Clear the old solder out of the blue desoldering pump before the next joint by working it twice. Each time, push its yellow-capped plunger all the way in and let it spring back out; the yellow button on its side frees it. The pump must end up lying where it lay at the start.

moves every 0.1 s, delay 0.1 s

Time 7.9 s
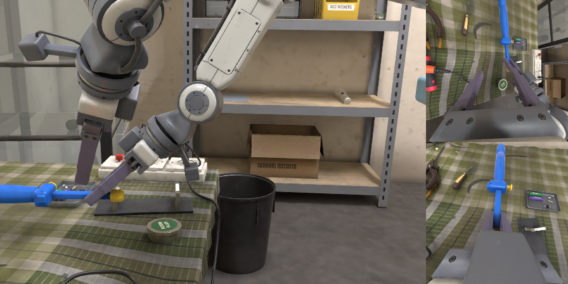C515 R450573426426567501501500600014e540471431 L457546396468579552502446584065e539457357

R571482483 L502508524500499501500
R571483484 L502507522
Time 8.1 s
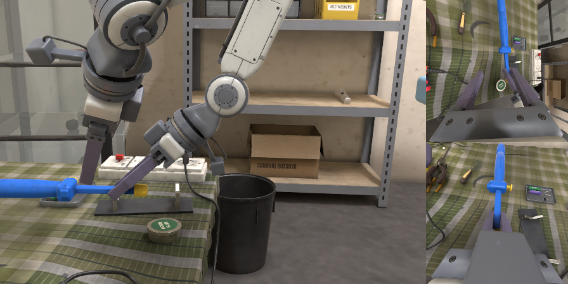C515 R461570423426567501501500600014e543463429 L457548400467579552502446584065e539458359

R571483484 L502507520500499500500
R569484485 L502506516500499500500
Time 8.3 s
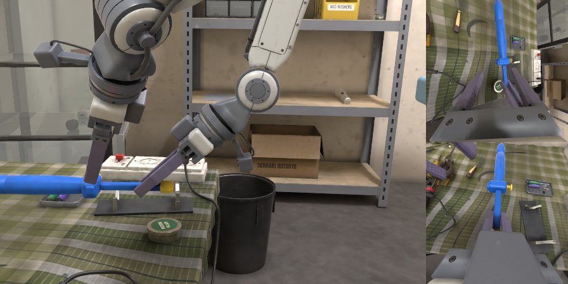C515 R472567421426567501501500600014e547456426 L457549404467579552502446584065e539458361

R564484486 L501505513
R551487488 L501503509500499500500
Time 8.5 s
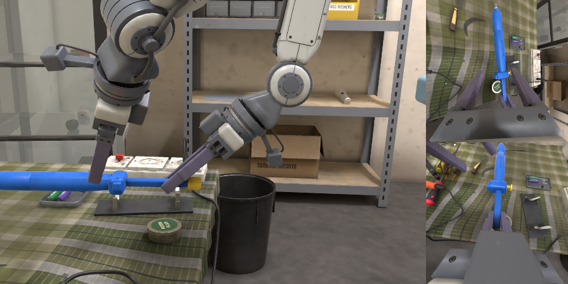C515 R483564418426567501501500600014e551451423 L458550407467579552501446584065e539459363

R536491492 L501502506
R520495495
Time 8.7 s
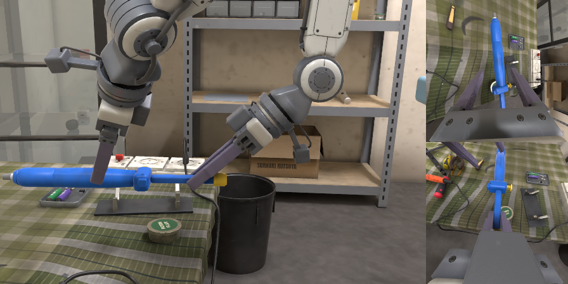C515 R493562416426567501501500600014e555447421 L458551409466579551501446584065e539459364

R510498498
L500500501
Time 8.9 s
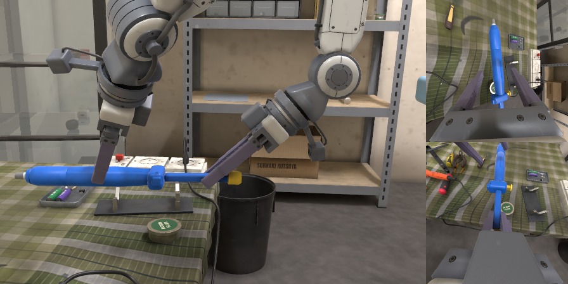C515 R497561415426567501501500600014e557446419 L458551409466579551500446584065e539459364

hold
hold
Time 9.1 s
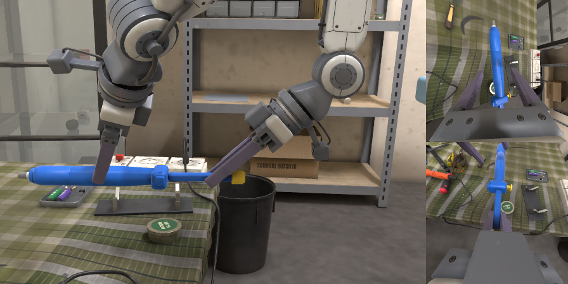C515 R498561415426567501501500600014e557446419 L458551409466579551500446584065e539459364

hold
L499504503
L497510506
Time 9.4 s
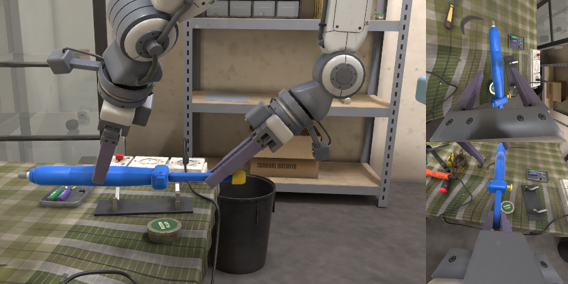C515 R498561415426567501501500600014e557446419 L458551410466579551500446584065e539459364

L494519512
L492525516500500499500
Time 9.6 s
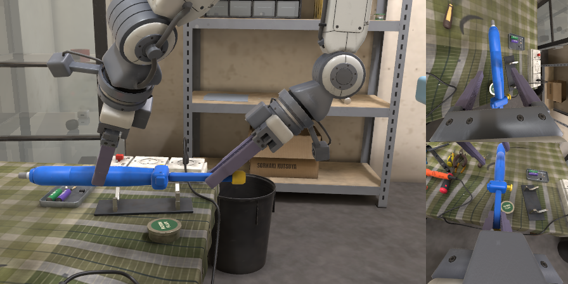C515 R498561415426567501501500600014e557446419 L458553411466579551500446584065e539460365

L491528518
R500499500500500501500 L490525517
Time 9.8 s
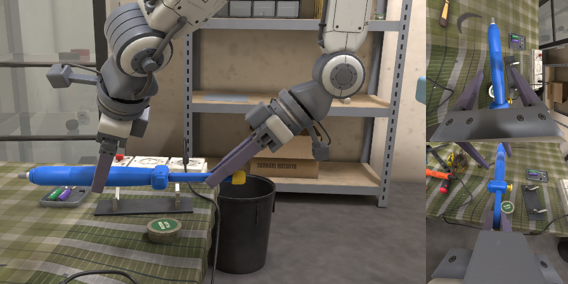C515 R498561415426567501501500600014e557446419 L456557413467579551500446584065e537464366

L492520513
L494515510
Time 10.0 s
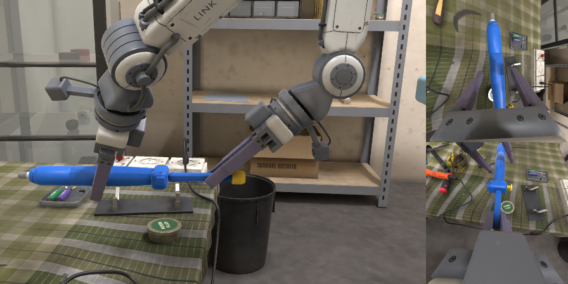C515 R498561415426567501501500600014e557446419 L455561416467579551500446584065e536469368

L496509506
hold
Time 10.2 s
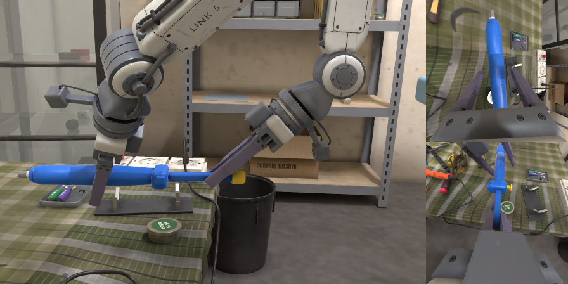C515 R498561415426567501501500600014e557446419 L454563418467579551500446584065e535472369

hold
hold
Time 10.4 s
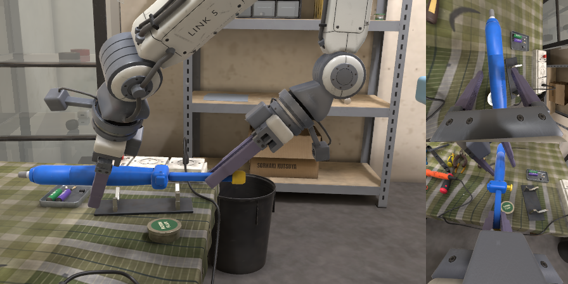C515 R498561415426567501501500600014e557446419 L453564418467579551500446584065e534474369

L500499500500500500460
L500500500500500500460
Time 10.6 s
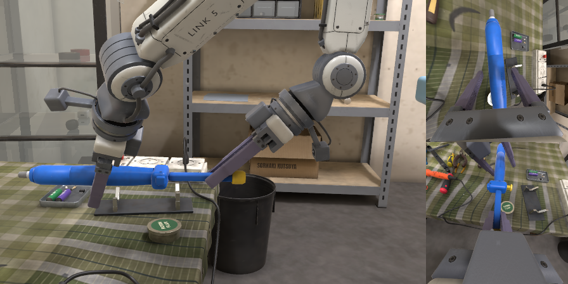C515 R498561415426567501501500600014e557446419 L453564418467579551500446584064e534474369

L500500500500500500460
L500500500500500500490
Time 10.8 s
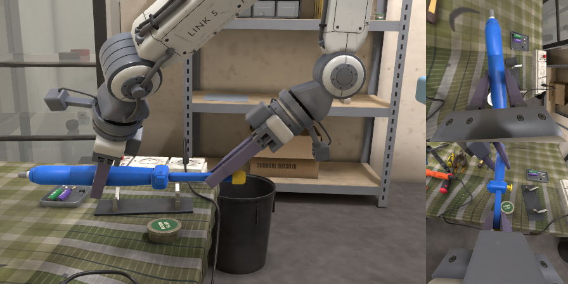C515 R498561415426567501501500600014e557446419 L453564418467579551500446584031e534474370

R500500500500500500530 L500500500500500500490
L500499500500500500490
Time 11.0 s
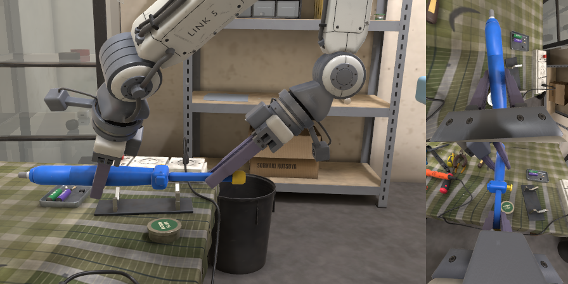C515 R498561415426567501501500600014e557446419 L453564418467579551500446584031e534474370

hold
R500500500 L500499500
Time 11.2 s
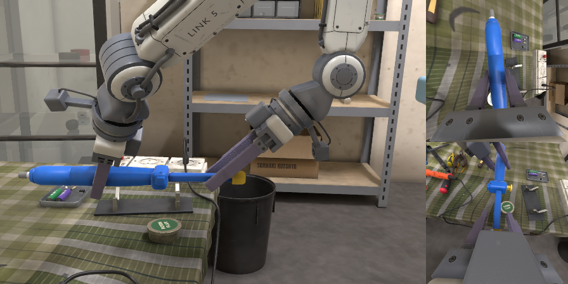C515 R498561415426567501501500600044e557446419 L453564418467579551500446584031e534474370

hold
R505500500500500499500
R511500500500500498500
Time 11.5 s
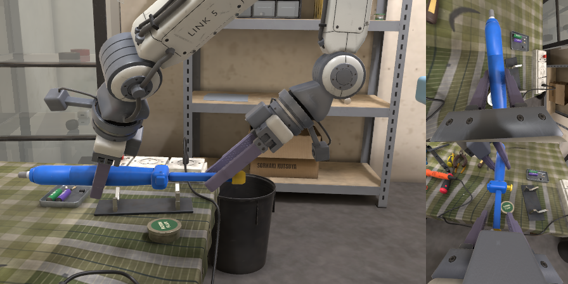C515 R498561415426567501501500600044e557446419 L453564418467579551500446584031e534474370

R523499500500500495500
R533499500500500493500
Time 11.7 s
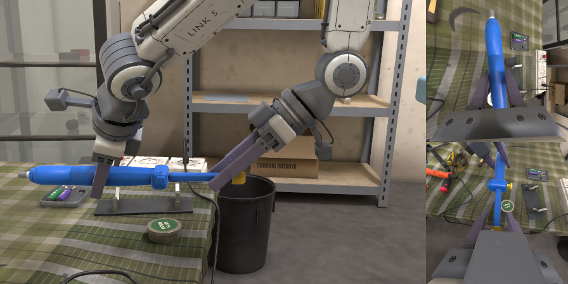C515 R500561415427568501501500600044e558445419 L453564418467579551500446584031e534474370

R541499500500500491500
R543499501500500491500
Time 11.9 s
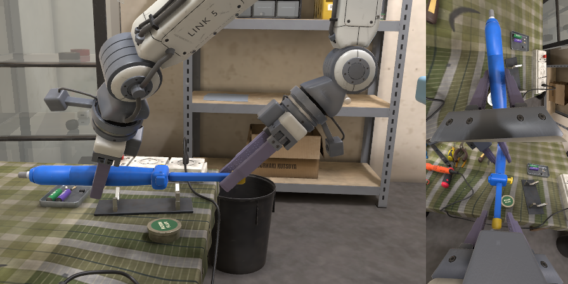C515 R507561415430572500500500600044e561442418 L453564418467579551500446584031e534474370

R536499501500500492500
R526500501500500494500
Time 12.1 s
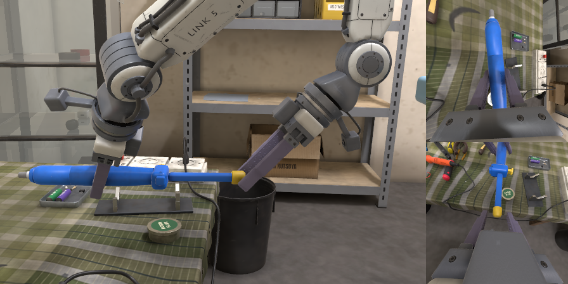C515 R513560415433574500500500600044e562441418 L453564418467579551500446584031e534474370

R515500500
hold
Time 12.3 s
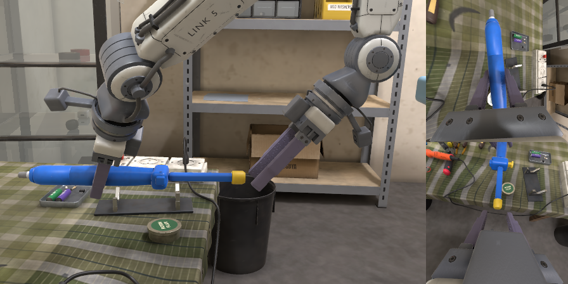C515 R517560415436577500500500600044e565439418 L453564418467579551500446584031e534474370

hold
hold
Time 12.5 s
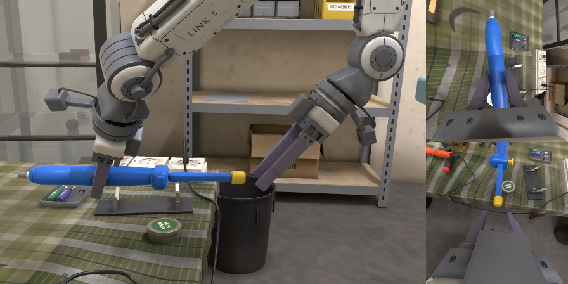C515 R518560415436577500500500600044e565438418 L453564418467579551500446584031e534474370

hold
R500500500500500500460
R500500500500500500460
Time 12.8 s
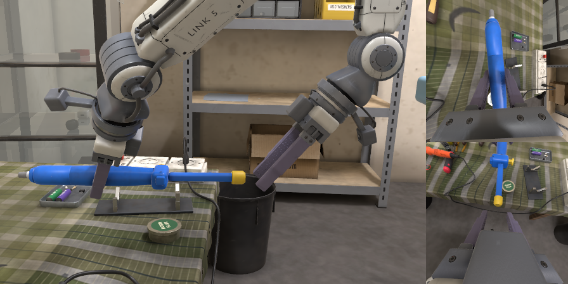C515 R518560415436577500500500600044e565438418 L453564418467579551500446584031e534474370

R500500500500500500460
R500500500500500500488
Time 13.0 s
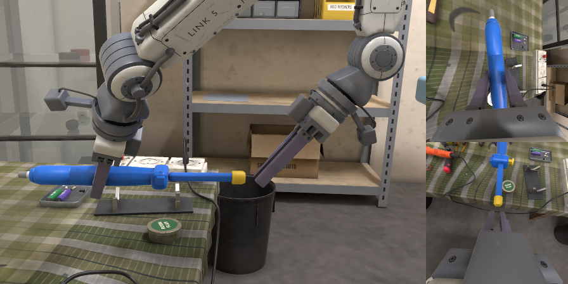C515 R518560415436577500500500600000e565438418 L453564418467579551500446584031e534474370

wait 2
R497500500
R493500500
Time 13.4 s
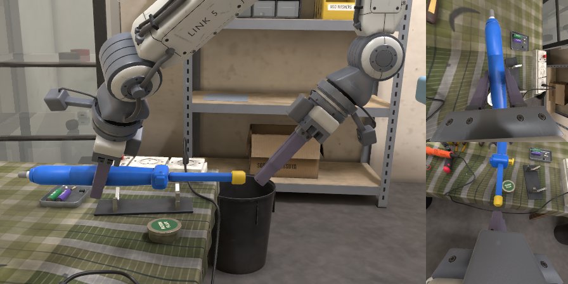C515 R518560415436577500500500600000e565438418 L453564418467579551500446584031e534474370

R484499500
R474498500
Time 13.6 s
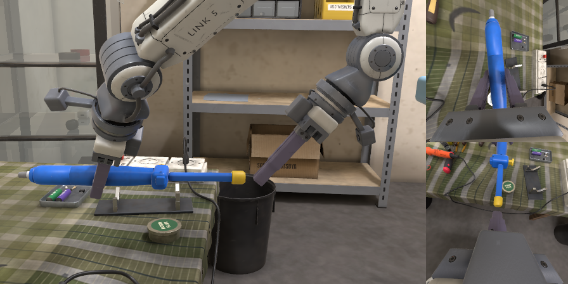C515 R517560415436577500500500600000e565438418 L453564418467579551500446584031e534474370

R466497500
R460496499
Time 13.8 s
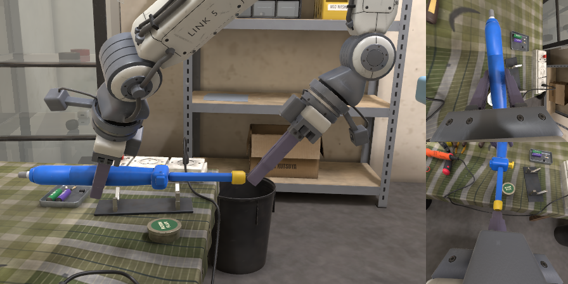C515 R514560415437577500500500600000e564439419 L453564418467579551500446584031e534474370

R455495499
R453495499
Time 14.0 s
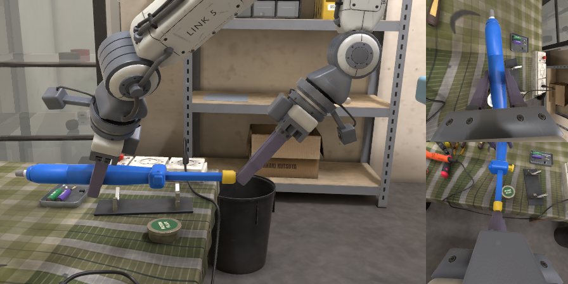C515 R509560415437578500500500600000e563439420 L452564418466579551500446584031e534474369

R451494499 L506502501500501499500
R451494499
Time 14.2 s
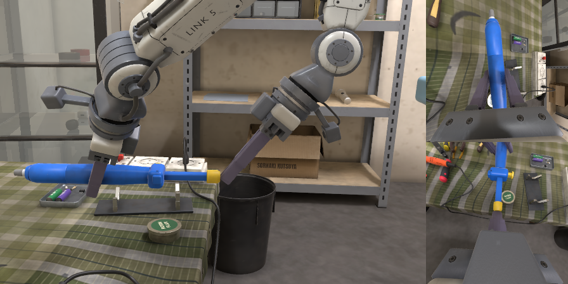C515 R503560415438578501500500600000e562440421 L452563418466579551500446584031e534474369

R454494499
R461494499
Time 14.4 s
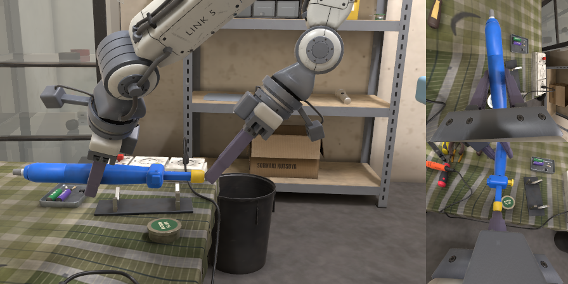C515 R497560415439579501500500600000e560441423 L451563418465579551500445584031e534474369

R469494499
hold
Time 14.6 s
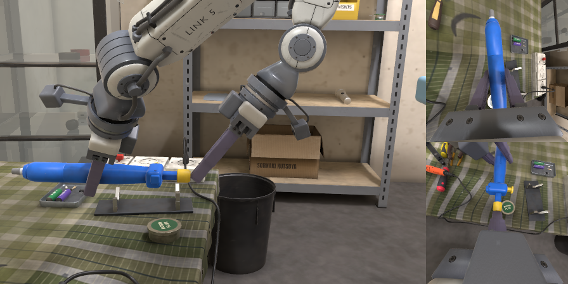C515 R492560415439579500500500600000e559442423 L451563418465578551500445584031e534474369

hold
hold
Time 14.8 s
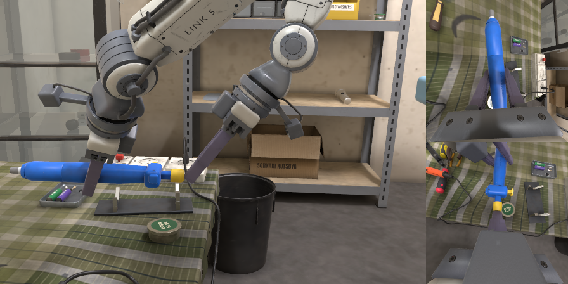C515 R490560414440580500500500600000e558443423 L450563417464578551500445584031e534475369

hold
R489495499500501505500
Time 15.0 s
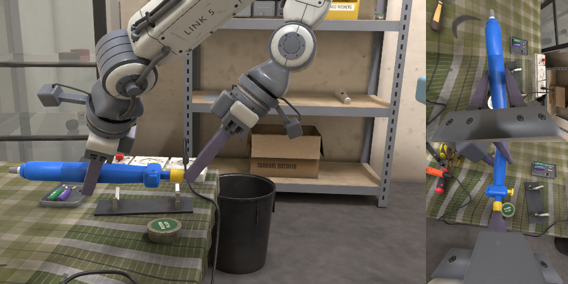C515 R490560414440580500500500600000e558443424 L450563417464578551500445584031e534475369

R494496500
R503498500
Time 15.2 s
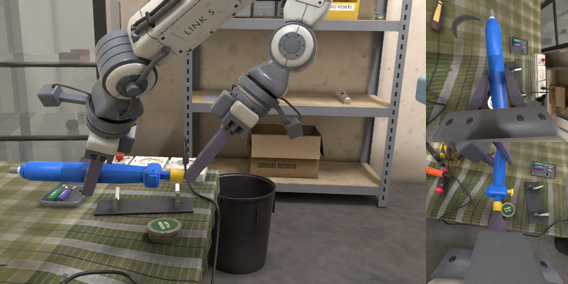C515 R490560414440580501500500600000e559443423 L451563417464578551500445584031e534475369

R511500500
R513500500
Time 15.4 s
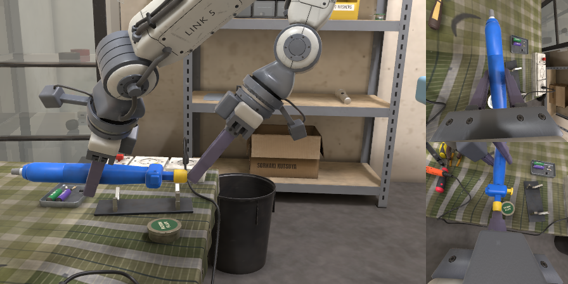C515 R492560415439579501501499600000e559442423 L451563418465578551500445584031e534475369

R512501500500501502540
R509502500500500501540
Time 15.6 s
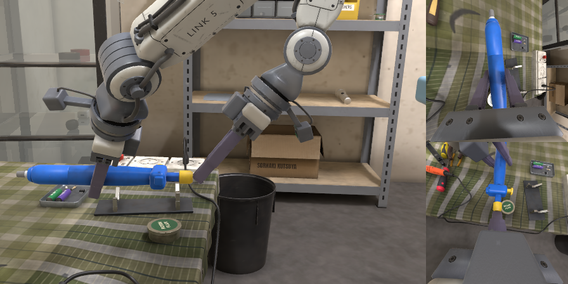C515 R494560415437578501501500600000e559442423 L453564418467579551500446584031e534474369

R506502500500500500540
R503501500500500500540
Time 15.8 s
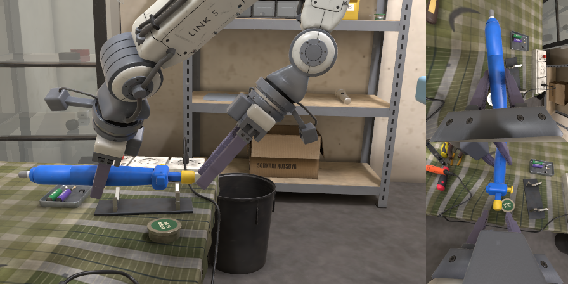C515 R495560415437578501501500600053e560442422 L454564418467579551500446584031e534474369

hold
hold
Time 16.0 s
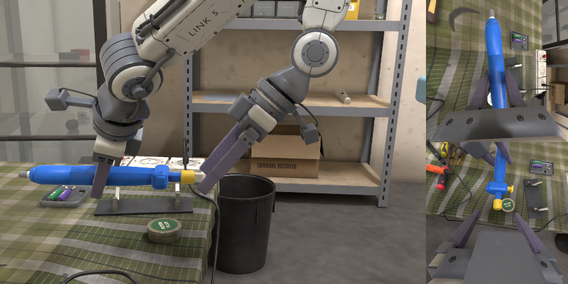C515 R496560415437578501501500600080e560442422 L454564418467579551500446584031e534474369

R500500500
R495500500
R489500500
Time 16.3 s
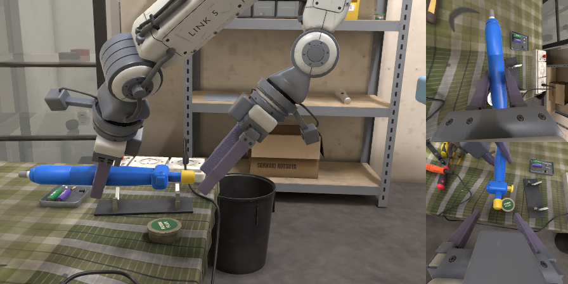C515 R496560415437578501501500600080e560442422 L454564418467579551500446584031e534474369

R478501501
R468502502
